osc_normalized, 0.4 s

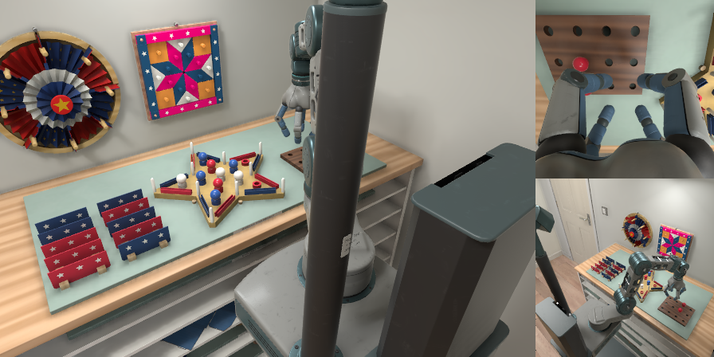R 506 -279 106, 0 0 -100, 73 68 0, 59, tips 0 -39 158, 39 0 158, 0 39 158, -38 0 157. Base. Camera -294 425 630, 68 -49 -55, -59 -81 -1

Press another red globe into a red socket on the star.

[-0.208, -0.435, -0.122, 0.000, 0.000, 0.000, 0.27, 0.000, 0.000, 0.000, 0.000, 0.000, 0.000, 0.000, 0.000, 0.000, 0.000, 0.000, 0.000, 0.000, 0.000, 0.000]
